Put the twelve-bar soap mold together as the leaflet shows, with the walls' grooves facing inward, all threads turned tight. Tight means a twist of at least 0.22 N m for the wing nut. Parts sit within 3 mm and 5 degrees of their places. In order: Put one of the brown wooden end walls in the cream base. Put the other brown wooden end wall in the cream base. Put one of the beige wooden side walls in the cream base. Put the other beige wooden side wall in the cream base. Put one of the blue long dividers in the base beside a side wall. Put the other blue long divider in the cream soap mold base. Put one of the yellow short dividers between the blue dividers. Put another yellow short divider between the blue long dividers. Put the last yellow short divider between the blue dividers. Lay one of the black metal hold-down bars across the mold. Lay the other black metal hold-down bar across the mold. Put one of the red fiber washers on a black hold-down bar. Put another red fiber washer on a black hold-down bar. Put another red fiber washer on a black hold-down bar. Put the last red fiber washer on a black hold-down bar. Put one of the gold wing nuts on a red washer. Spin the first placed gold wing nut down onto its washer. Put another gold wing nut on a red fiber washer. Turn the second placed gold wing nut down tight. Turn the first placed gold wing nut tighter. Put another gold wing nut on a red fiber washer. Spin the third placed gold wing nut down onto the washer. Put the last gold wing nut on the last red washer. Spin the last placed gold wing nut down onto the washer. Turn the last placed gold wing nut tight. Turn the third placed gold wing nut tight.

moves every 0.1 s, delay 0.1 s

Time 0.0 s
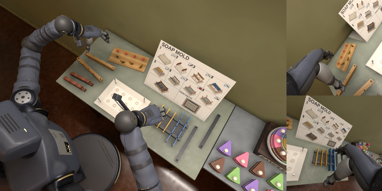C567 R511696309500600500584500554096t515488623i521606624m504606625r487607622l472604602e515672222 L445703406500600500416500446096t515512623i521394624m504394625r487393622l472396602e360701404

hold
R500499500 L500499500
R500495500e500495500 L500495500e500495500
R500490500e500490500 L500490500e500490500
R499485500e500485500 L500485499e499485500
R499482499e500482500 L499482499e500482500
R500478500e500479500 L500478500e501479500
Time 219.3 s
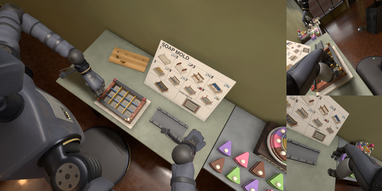C567 R555713288499600500574500567036t515521625i524572626m506572626r490540566l479539559e524635197 L443733350500598480417511554009t515470624i515436625m507457575r490460566l479461559e359659409

L499502499499466505500
L500502498498465504500
L501503499498463504500
L501503499497462504500
L501502500497464503500
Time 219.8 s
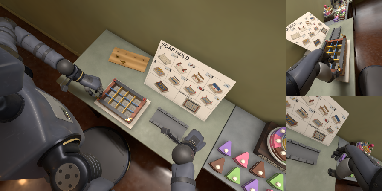C567 R555713288499600500574500567036t515521625i524572626m506572626r490540566l479539559e524635197 L443734349504597478400504500009t515470624i515436625m507457575r490460566l479461559e350667401

L501503500497469503500
L500506500498477502500
L500509499499485501500
L500511500500493501500
L500512500
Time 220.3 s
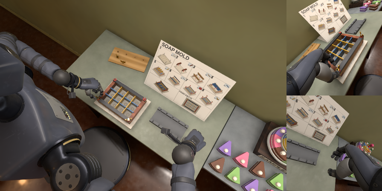C567 R555713288499600500574500567036t515521625i524572626m506572626r490540566l479539559e524635197 L443737348511597477410500457009t515470624i515436625m507457575r490460566l479461559e346679391

L499509500500500500500
hold
hold
L500500500
Lt500499500i500502500
L502500499505510502500
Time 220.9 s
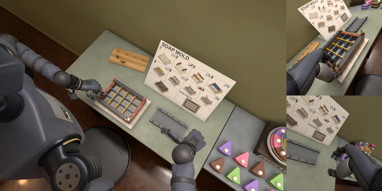C567 R555713288499600500574500567036t515521625i524572626m506572626r490540566l479539559e524635197 L443740348511597477410500457009t515470624i515436625m507457575r490460566l479461559e346681390

L502500498511523504500t501494499i501506499m500500498r500500499l500500499
L502500498514536503500t500499500i500501500m499500500r500500501l500500501
L502500498513545501500t500497499i500503499m500500499r499500500l501500500
L501500498510550500500t500494498i501506498m500500498r500500498l500500498
L500500498507551499500t500490497i502510497m500500497r500500497l501500497
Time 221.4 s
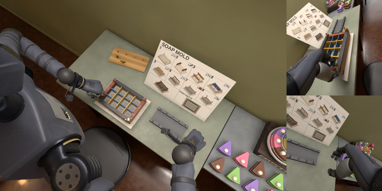C567 R555713288499600500574500567036t515521625i524572626m506572626r490540566l479539559e524635197 L443740348499600495401500513005t516468624i516439625m506457574r490460566l479461560e355675400

L499500499504549498500m500500497r500500497
L499500500501545499500m500500497r500500497l501499497
L500500500500543500500t499492498m500500497r500500497
L500500500499544501500m500500497l500500498
L499500500499546501500m500500497r500500497l500500498
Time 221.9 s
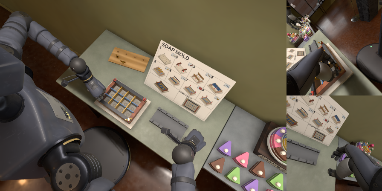C567 R555713288499600500574500567036t515521625i524572626m506572626r490540566l479539559e524635197 L443740348500600501438499578002t517466623i516441625m507457569r490460561l479460555e368665410

L499500500499548500500
L499500499499550500500i501509497m500500497r500499497l500499498
L499500499500552501500e552503498
L499500500500552501500t497493498m500500497l500499498
L499500500500552500500t499492497m500499498r500499499
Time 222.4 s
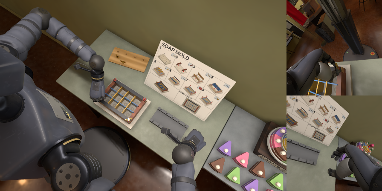C567 R555713288499600500574500567036t515521625i524572626m506572626r490540566l479539559e524635197 L443740348500600500521500598002t518465623i516440625m507456565r490459558l479459553e391664412

L499500500500552500500e551499489
L499500501500552501500
L498500502500551501500m500499499r499499499l500499499
L498500502500551500500e542494483
L499500503501548500500
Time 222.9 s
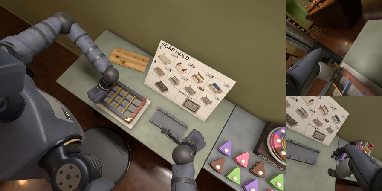C567 R556713287499600500574500567036t515521625i524572626m506572626r490540566l479539559e524635197 L443740347499600499595501532003t523465623i516440625m507455563r490458556l478458551e422663405

L499500503501533500500
L500500504501517500500
L500500504500510500500
L500500504500509499500
L500500504501509499500
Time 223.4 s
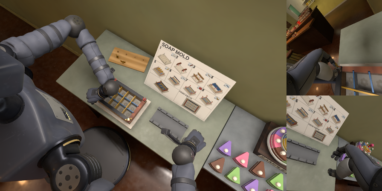C567 R555713287499600500574500567036t515521625i524572626m506572626r490540566l479539559e524635197 L443740347499600499599501489003t525465623i516440625m507455563r490458556l478458551e429662401

L500500505501508499500
L500500505500506500500
hold
L501500503
hold
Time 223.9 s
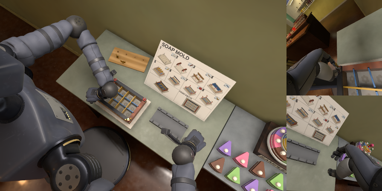C567 R555713287499600500574500567036t515521625i524572626m506572626r490540566l479539559e524635197 L443740347498600499598501479003t525465623i516440625m507455563r490458556l478458551e431662400

hold
hold
hold
L500500499500493499500t494494499r500499500l500500501
L499499498500485499500t493498500i501505498m500502503r500500503l501501503
L499499498500478500500t492504501i500499500m500501508r500501504l501503504
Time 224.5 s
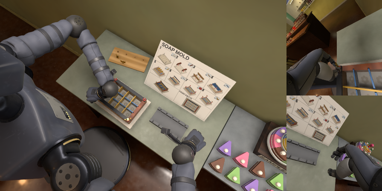C567 R555713288499600500574500567036t515521625i524572626m506572626r490540566l479539559e524635197 L443740348499600500598501483002t525464623i516440625m507455563r490458556l478458551e430662400

L499500498500474500500t491506501i499495501m500501507r500502508l501503507
L499500498500477500500t490506501i499495501r500501504l500501503
L499499498500483500500t490505501m499500502l500500502
L500493498500491500500t491503500m499500502r500500502l500500502
L501487498499496499500t492502500
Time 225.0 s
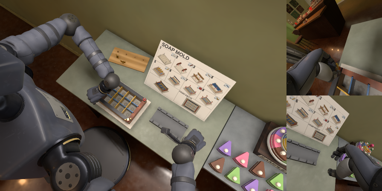C567 R555713288499600500574500567036t515521625i524572626m506572626r490540566l479539559e524635197 L442740348499600500598501522009t518470624i515436625m507456570r490459563l478460557e422664404

L502483497499496499500m500500502e499489505
L503481496500491500500t495498500m500500502r500500502l501500501
L505483495500481500500t501498500m500500502
L508487494500471500500t504498500m500500502
L510491493500465500500
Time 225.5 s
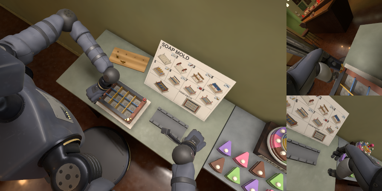C567 R555713287499600500574500567036t515521625i524572626m506572626r490540566l479539559e524635197 L444732346500600500592500539011t510472625i515436625m506456573r490459566l479461559e419660407

L512493492500463500500t503499500
L513494491500462500500e480500507
L514495490500462500500e480499507
L514496490500462500500e479501506
L514497490500462500500e479502505
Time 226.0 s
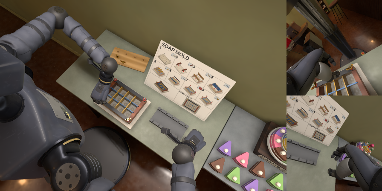C567 R555713288499600500574500567036t515521625i524572626m506572626r490540566l479539559e524635197 L451728342499600500547500588010t515471625i515436625m506457574r490459566l479461559e409660411

L514498490500461500500e481502504
L514498490500461499500
L515499489500462499500
L515500489500462500500
L515500489500462500500
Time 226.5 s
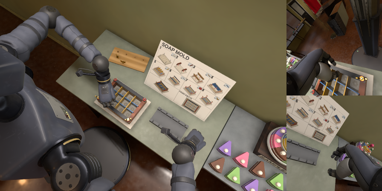C567 R555713288499600500574500567036t515521625i524572626m506572626r490540566l479539559e524635197 L459727336499600500478500598010t515470625i515436625m506457574r490459566l479461559e400662412

L515500489500462500500
L515500489500461499500
L514501489500461499500
L515502489500461500500
L515503489501461500500
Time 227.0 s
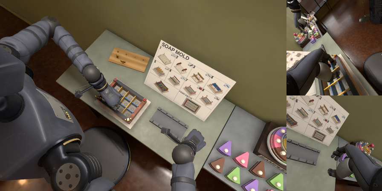C567 R555713288499600500574500567036t515521625i524572626m506572626r490540566l479539559e524635197 L467727331499600499420500560010t515470625i515436625m506457574r490459566l479461559e396674407

L515503489501461500500
L516503489501461500500
L515504490501461500500
L514504490501460500500
L514505490501460501500e523527450
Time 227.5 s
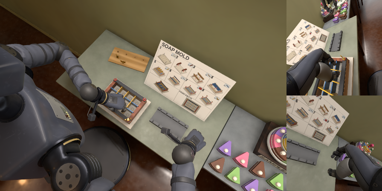C567 R555713288499600500574500567036t515521625i524572626m506572626r490540566l479539559e524635197 L475728325500600499400500494010t515470625i515436625m506457574r490459566l479461559e402696388

L513506489501461501500e524522449
L513507490501462501500e522518448
L512508491501463501500e520515449
L511508492501466500500e510514445
L508509493501471500500e495516438
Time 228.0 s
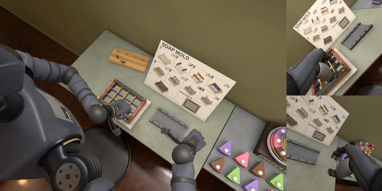C567 R555713288499600500574501567036t515521625i524572626m506572626r490540566l479539559e524635197 L483732320500600499433499426010t515470625i515436625m506457574r490459566l479461559e414709355

L504512495501480501500e494510456
L502516497501488501500e501502484
L502515500e504499502
L501513501500499500500e501499506
L500508501e500499505
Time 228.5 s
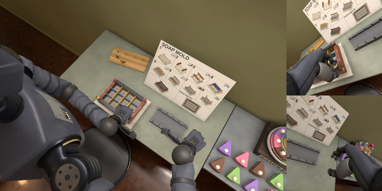C567 R555713287499600500574500567036t515521625i524572626m506572626r490540566l479539559e524635197 L485738318499600500455499411010t515470625i515436625m506457574r490459566l479461559e414711344

hold
hold
hold
L500500500500512500500t500496500i500504500e500498518
L500501501500526500500t501495499i501504499
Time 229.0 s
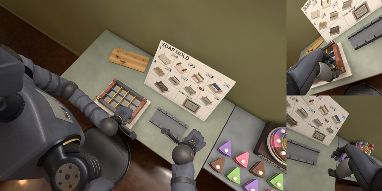C567 R555713287499600500574500567036t515521625i524572626m506572626r490540566l479539559e524635197 L485740318499600500454499411010t515470625i515436625m506457574r490459566l479461559e414711348

L500501502500537500500t500497500i500503500e492492545
L500500501499545500500t500497499i500503499
L500500501499549500500t499493498i501507498m500500498r500500498l500500499e491482555
L500500500499549500500t500488496i502511496m500500497r500500497l500500497
L500500500499549500500i502511497m500500497l501500497e498471552
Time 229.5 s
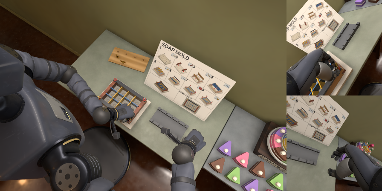C567 R555713288499600500574500567036t515521625i524572626m506572626r490540566l479539559e524635197 L485740318499600500409499459004t517467624i515439625m506456574r490459566l479461559e411706368

L500499500499550500500m500500497r500500497
L500499499499550500500m500500497r500500497l501499498
L499500499499549500500m500500497l500500498e518457538
L499500499499549500500t498491498m500500497r500500497l500500498
L499500498499548501500t498493498i501509497m500500497l500500498
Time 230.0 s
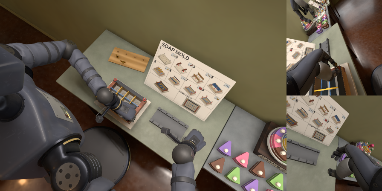C567 R555713288499600500574501567036t515521625i524572626m506572626r490540566l479539559e524635197 L485741318500600501416499554002t518465623i516440625m506456569r490460561l479461555e417682395

L499499499499544501500m500500497r500499497l500499498
L498499499499541500500i501508498m500500497l500499498e530467502
L498500499499540500500t497494498i501507498m500500497r500499498
L498500499499542501500m500499498r500499498l500499499
L497500499499544501500t496496499i501506498r500499499
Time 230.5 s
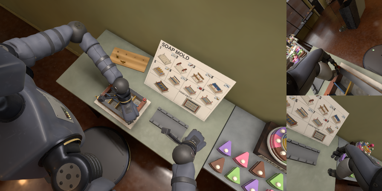C567 R556713288499600500574500567036t515521625i524572626m506572626r490540566l479539559e524635197 L486740318500600501471500596003t520465624i515439625m506456565r490459558l478460552e430667397

L497500499500547501500m500500501r500499500l500499501
L496500499500549501500r500500501
L496500499500551501500t494495499i501508498
L495500500500549501500e525506465
L495500501500540501500t492494498i501509498l501500499e515512469
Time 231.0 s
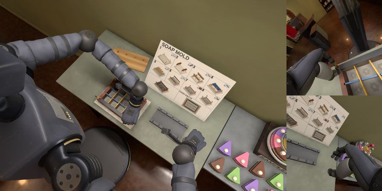C567 R556713287499600500574501567036t515521625i524572626m506572626r490540566l479539559e524635197 L487740318500600499552500586003t524465624i515438625m507456565r490458558l478459553e444668384

L494500502501529501500i501508498e507514477
L494500503501517501500t490496499i501507498l501500500e503509487
Lt489497499i501505498m500500501r500500501l500501501
L495500504t489498500i501504499m500500502r500500502l500501502
Lm500500503l500501502
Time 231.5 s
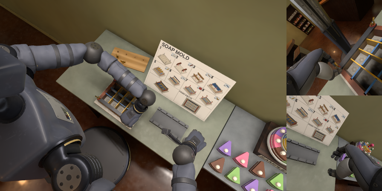C567 R556713287499600500574501567036t515521625i524572626m506572626r490540566l479539559e524635197 L486740317500600499582501557003t526465624i515439625m507456565r490458558l479459553e449673374

L496500503501500500500t490498499
L497499502501492500500t490501500i501501500m500500502r500500502l500500502e491511503
L498499501501482501500t491508500i500495500m500500502r499500503l500500503
L499499500500474501500t491511501i500491500m500500502r499499504
L499499500500470500500t490511500i500490500m500500502r500500502
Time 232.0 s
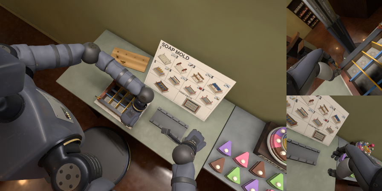C567 R555713288499600500574500567036t515521625i524572626m506572626r490540566l479539559e524635197 L486740317499600499570501571007t523468624i515437626m507456569r490458562l478460556e445676376

L500499500500474500500t491509500m500500502r500500502l500500502
L500498500500481500500t493506500i500498500m500500502
L500492499500490500500t499501500m500500502r500501501
L499486502t501499500m500500502r500501501l501501501
L498478508t502497500m499500502
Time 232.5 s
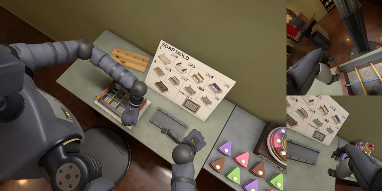C567 R555713288499600500574500567036t515521625i524572626m506572626r490540566l479539559e524635197 L486738317500600499542501591022t513479624i515429626m507456572r490459565l478460559e437679383

L496473518500499500500r500501501
L493477533500491500500t501499500m500500502
L490485545500482500500
L488493552499475501500m500500501
L488498553499470501500e447494533
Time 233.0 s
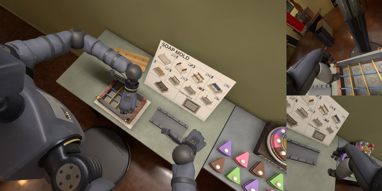C567 R556713287499600500574500567036t515521625i524572626m506572626r490540566l479539559e524635197 L483727332500600499525501597019t515477624i516429626m506456574r490460566l479461559e428674394

L488501553499467500500e445493529
L488503552499467500500
L488506551499467500500
L489506550500466500500
L489508550500466500500
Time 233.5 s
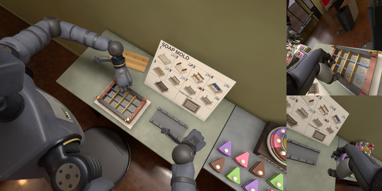C567 R555713288499600500574500567036t515521625i524572626m506572626r490540566l479539559e524635197 L476729360500600497465503594019t515477624i516429626m506456574r490460566l479461559e399672408

L489508550499467500500
L489509549499467499500
L489510548500466499500e463489501
L489510547500466499500
L489511547500466499500
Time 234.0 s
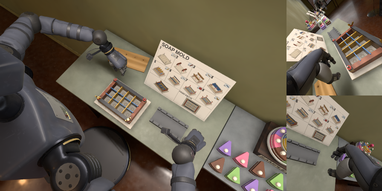C567 R555713288499600500574500567036t515521625i524572626m506572626r490540566l479539559e524635197 L470733387503600497416504555019t515477624i516429626m506456574r490460566l479461559e376668410

L489512547500466499500
L490512546500466499500
L490512545500465500500
L491513544501465500500
L492514542501466499500
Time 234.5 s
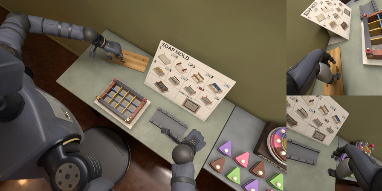C567 R555713288499600500574500567036t515521625i524572626m506572626r490540566l479539559e524635197 L464740412505600499400505494019t515477624i516429626m506456574r490460566l479461559e364666408

L492515538501467499500
L493515530501471499500
L495514522501477500500
L497513514501486500500
L499510507501494500500
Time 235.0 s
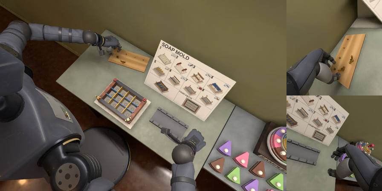C567 R555713288499600500574500567036t515521625i524572626m506572626r490540566l479539559e524635197 L461748429506600503416507446019t515477624i516429626m506456574r490460566l479461559e362675402

L500506502
hold
hold
L500500500t500499500i499501500
L500503500t500495500i499505500
L501507500i500506500
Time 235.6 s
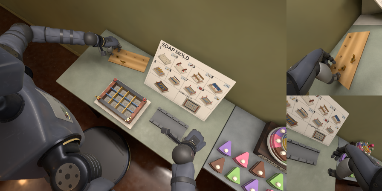C567 R555713288499600500574500567036t515521625i524572626m506572626r490540566l479539559e524635197 L460749429506600504417507445019t515476624i515429626m506456574r490460566l479461559e362676402

L501512501500501500500t500495500i500506500
L500515502500502500500t500496500i500507500
L500513501t500496500i500506500
L500509500t500496500i501507500
Lt500496500i501507500
